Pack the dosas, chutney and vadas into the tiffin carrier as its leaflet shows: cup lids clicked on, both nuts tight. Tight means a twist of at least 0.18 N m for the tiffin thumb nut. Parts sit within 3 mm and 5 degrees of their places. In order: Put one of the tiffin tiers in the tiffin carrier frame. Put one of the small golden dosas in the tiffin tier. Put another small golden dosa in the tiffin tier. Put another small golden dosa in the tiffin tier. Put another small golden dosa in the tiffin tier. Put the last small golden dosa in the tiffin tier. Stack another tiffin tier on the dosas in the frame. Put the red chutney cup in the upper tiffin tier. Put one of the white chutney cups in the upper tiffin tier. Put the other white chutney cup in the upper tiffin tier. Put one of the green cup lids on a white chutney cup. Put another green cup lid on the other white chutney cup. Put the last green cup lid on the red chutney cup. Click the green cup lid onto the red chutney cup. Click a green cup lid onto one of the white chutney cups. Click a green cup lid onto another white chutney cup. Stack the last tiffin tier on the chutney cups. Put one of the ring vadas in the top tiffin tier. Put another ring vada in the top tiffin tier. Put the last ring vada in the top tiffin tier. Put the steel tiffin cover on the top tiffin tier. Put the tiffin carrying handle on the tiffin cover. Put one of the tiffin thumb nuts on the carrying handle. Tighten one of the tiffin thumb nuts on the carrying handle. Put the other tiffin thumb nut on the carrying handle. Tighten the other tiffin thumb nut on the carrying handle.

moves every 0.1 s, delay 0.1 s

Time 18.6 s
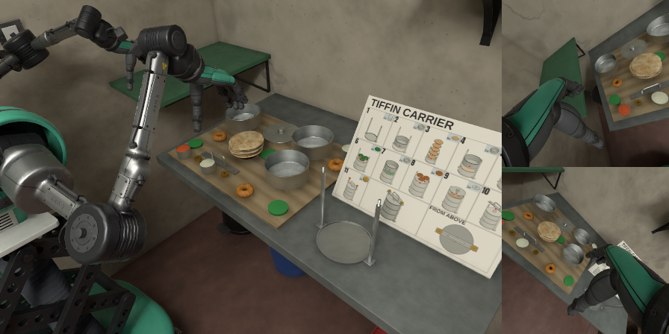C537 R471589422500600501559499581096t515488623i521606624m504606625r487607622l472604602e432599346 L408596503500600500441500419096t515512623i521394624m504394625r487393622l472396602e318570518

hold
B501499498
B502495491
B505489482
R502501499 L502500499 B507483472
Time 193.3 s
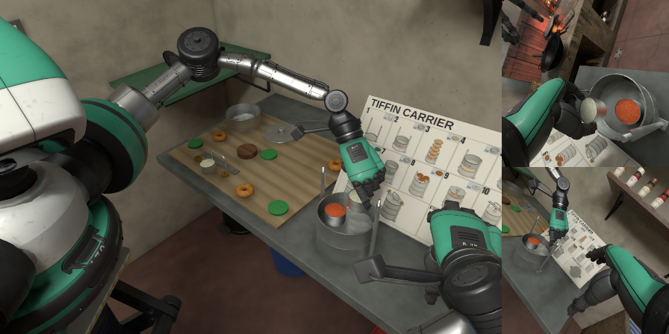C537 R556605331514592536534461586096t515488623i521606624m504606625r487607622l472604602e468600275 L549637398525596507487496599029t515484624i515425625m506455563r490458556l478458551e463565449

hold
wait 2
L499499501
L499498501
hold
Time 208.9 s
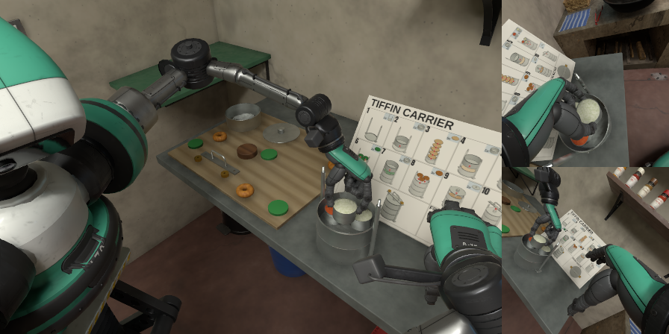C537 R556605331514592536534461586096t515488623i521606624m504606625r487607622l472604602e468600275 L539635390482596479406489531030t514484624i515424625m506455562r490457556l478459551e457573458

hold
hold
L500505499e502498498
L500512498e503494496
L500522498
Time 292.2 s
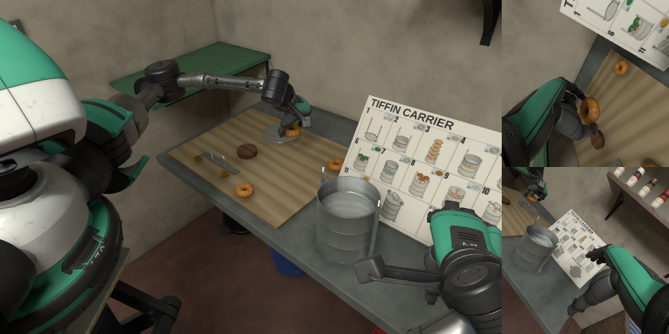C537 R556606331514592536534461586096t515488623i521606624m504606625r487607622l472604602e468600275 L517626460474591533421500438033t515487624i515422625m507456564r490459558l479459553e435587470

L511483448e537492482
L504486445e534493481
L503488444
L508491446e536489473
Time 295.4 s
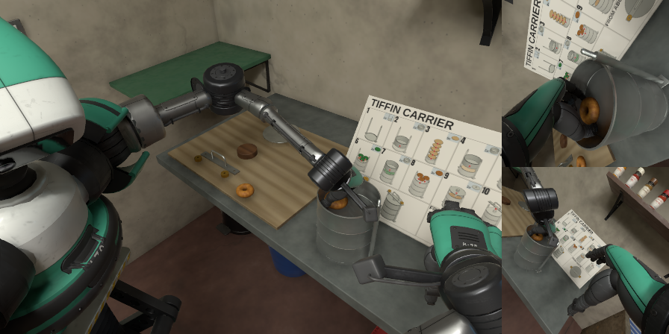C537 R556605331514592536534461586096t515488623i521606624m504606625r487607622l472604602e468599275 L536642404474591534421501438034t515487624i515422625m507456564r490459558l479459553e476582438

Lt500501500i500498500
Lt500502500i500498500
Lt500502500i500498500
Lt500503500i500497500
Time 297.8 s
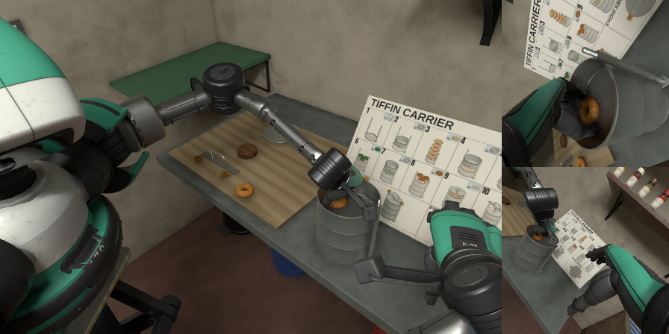C537 R556605331514592536534461586096t515488623i521606624m504606625r487607622l472604602e468599275 L536642405474591534421501438032t515486624i515422625m507456568r490460561l479461555e476582439

L500500501
Lm500500497l500499498
hold
Lr500499499l500499499
hold
Lt500496500i500504500
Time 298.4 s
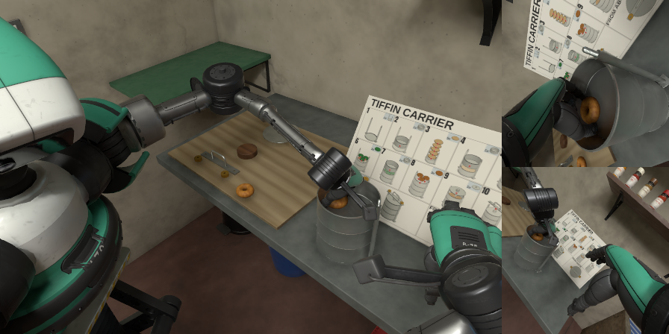C537 R556605331514592536534461586096t515488623i521606624m504606625r487607622l472604602e468599275 L536642405474591534421501438034t515487624i515421626m507456564r490459558l478459552e476582439

Lt500501500i500501500r500501501
Li500499500
Lt500501500i500498500
Lt500502500i500498500
Lt500503500i500497500
Li500497500m500500501l500501501
Lt500501500m500501505r500500502
Lm500500506l501502503
Lm500500506r500499504l501501505
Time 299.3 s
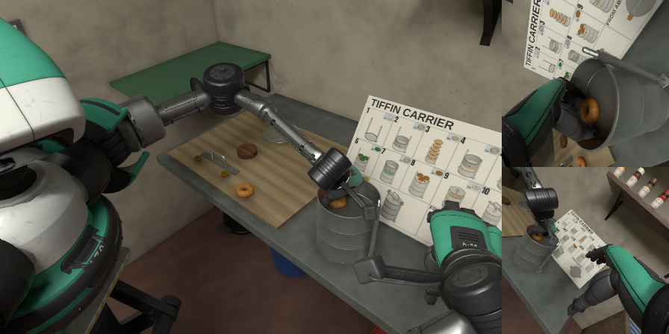C537 R556605331514592536534461586096t515488623i521606624m504606625r487607622l472604602e468599275 L536642405474591534421501438039t515490624i515417626m507457567r490460560l478460553e476582439

Lm500500505r500500504
Lr500500504
Lm500500502l500500502
L500495500r500500502
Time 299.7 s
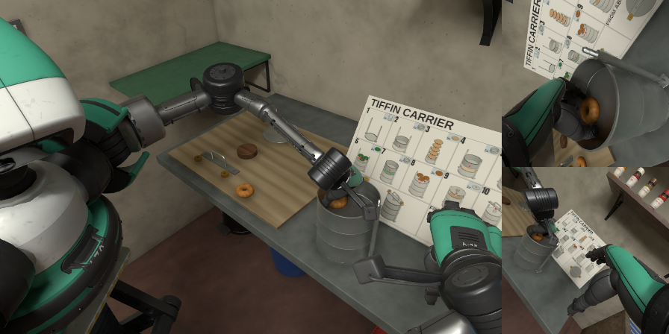C537 R556605331514592536534461586096t515488623i521606624m504606625r487607622l472604602e468599275 L536642405474591534421501438039t515490624i515417626m507457573r490460564l479461558e476582439

L499488500e500492499
L499478500m500500501
L500468499
L500460500
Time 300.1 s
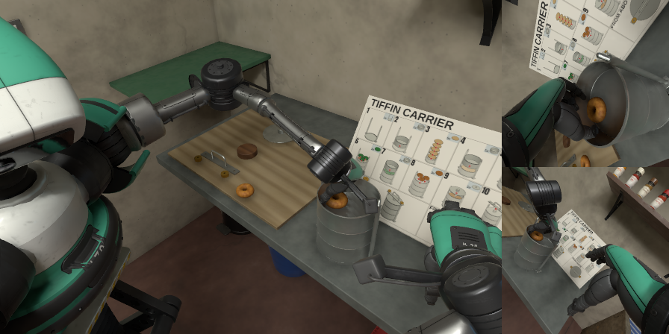C537 R556606331514592536534461586096t515488623i521606624m504606625r487607622l472604602e468599275 L536636405474591534421501438039t515490624i515417626m507457574r490460566l479461559e476580439

L500455502e495479502
L498459513497501499500t500506500i500494500e487477513
L494471530493503497500e474488530
L491484546490504495500e462501545
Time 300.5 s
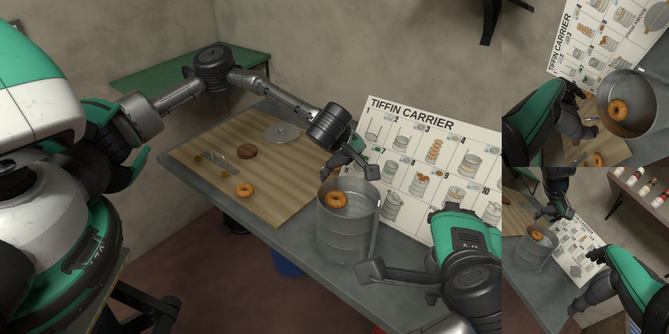C537 R556605331514592536534461586096t515488623i521606624m504606625r487607622l472604602e468600275 L536620408476592531421500439043t515493624i515413626m507457574r490460566l479461559e473573441

L490497554489505494500
L491503555488505494500
L491511553488506494500
L491518550488506494500
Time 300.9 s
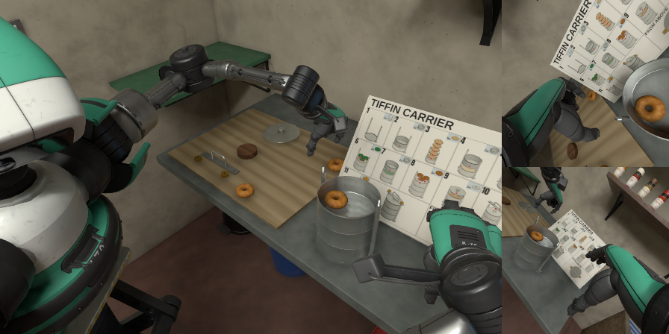C537 R556605331514592536533461586096t515488623i521606624m504606625r487607622l472604602e468599275 L532619429486597517416497445048t515496624i515411626m507457574r490460566l479461559e455576460

L492524548488506493500
L497529546488505493500
L503532544488505493500
L512533540487505494500
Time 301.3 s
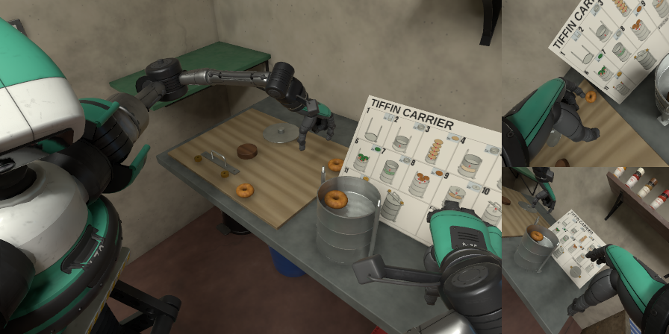C537 R556605331514592536534461586096t515488623i521606624m504606625r487607622l472604602e468599275 L530629447496600502412497453048t515496624i515411626m507457574r490460566l479461559e434586470

L521533536487506494500
L528533533488506493500
L531532531488505493500
L530531529488505493500
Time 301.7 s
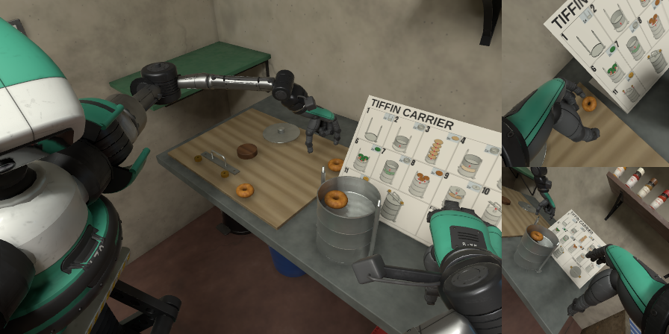C537 R556605331514592536534461586096t515488623i521606624m504606625r487607622l472604602e468599275 L539643462504599484408497461048t515496624i515411626m507457574r490460566l479461559e430589472

L528529527489504494500
L522526521492503494500
L514521512494502495500
L506514505
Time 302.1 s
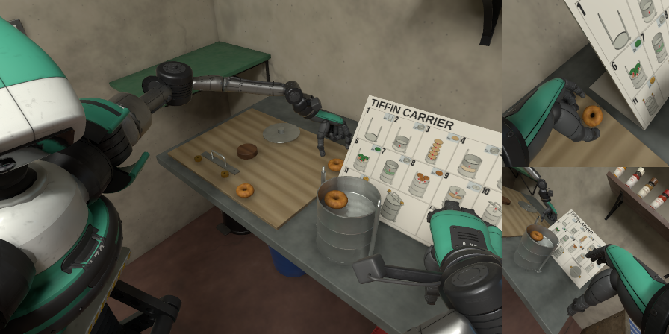C537 R556606331514592536534461586096t515488623i521606624m504606625r487607622l472604602e468599275 L549654471510595470406500467048t515496624i515411626m507457574r490460566l479461559e439589469

hold
hold
hold
hold
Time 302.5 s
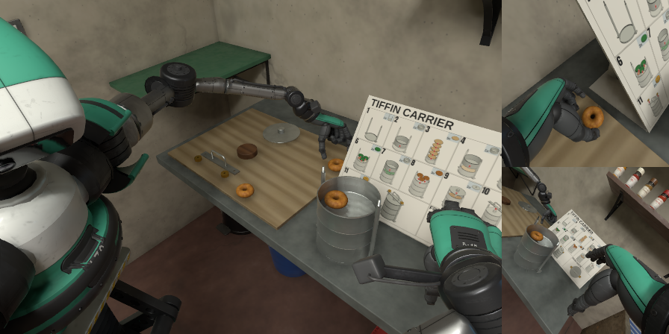C537 R556605331514592536534461586096t515488623i521606624m504606625r487607622l472604602e468599275 L550656472511594468406500467048t515496624i515411626m507457574r490460566l479461559e441589468

L501500499
L501500498
L501500498499501500500
hold
L500500500500500500500
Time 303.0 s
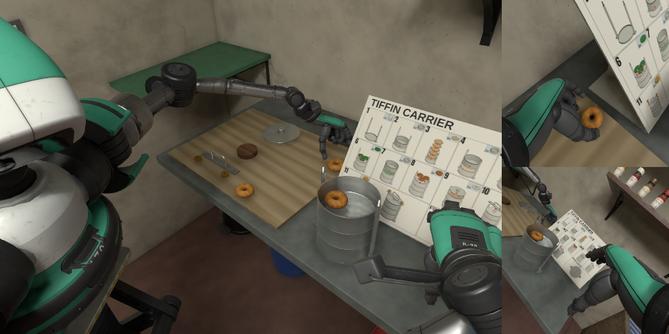C537 R556605331514592536534461586096t515488623i521606624m504606625r487607622l472604602e468599275 L551657471511594468405500468048t515496624i515411626m507457574r490460566l479461559e442589468

hold
L499500500
L498505501
L498511502
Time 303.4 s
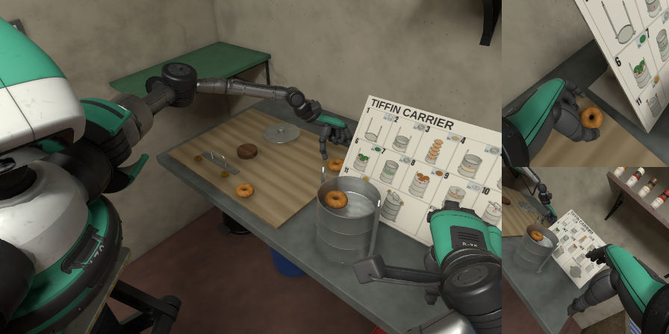C537 R556605331514592536534461586096t515488623i521606624m504606625r487607622l472604602e468599275 L551657471511594468405500468048t515496624i515411626m507457574r490460566l479461559e442589468

L498515503
L498516502e504499498
L499515501
L500513500
